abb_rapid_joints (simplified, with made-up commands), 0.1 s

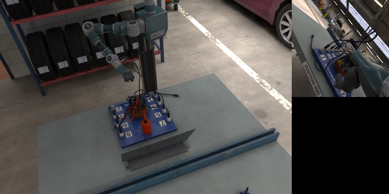R joints 84 126 -114 135 33 -3 23, 346 -375 106, 51 -7 -86, 81 37 45, 14, tips 17 27 106, 17 67 108, 6 43 74, -10 40 66, -21 39 60. Torso joints 730. Base. Camera 1709 -874 1283, -67 30 -68, 48 87 -9
MoveAbsJ [84.0,125.7,-113.9,134.7,32.9,-2.5,23.5], v10, fine, tool0;
g_MoveTo 13.8;
Set_thumb [17.4,26.6,106.0];
Set_index [17.3,67.3,107.7];
Set_middle [6.1,43.4,74.4];
Set_ring [-9.7,40.1,66.1];
Set_little [-21.1,39.1,59.9];
Set_torso [730.1];
Set_base [0.0,0.0,0.0];

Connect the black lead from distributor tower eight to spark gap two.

MoveAbsJ [91.8,126.0,-117.4,138.4,35.9,-13.4,29.1], v400, fine, tool0;
g_MoveTo 14.3;
Set_thumb [17.4,26.5,106.0];
Set_index [17.2,66.7,107.6];
Set_middle [6.1,43.3,74.4];
Set_ring [-9.8,40.2,66.0];
Set_little [-21.5,39.1,59.7];
Set_base [0.2,0.0,0.0];
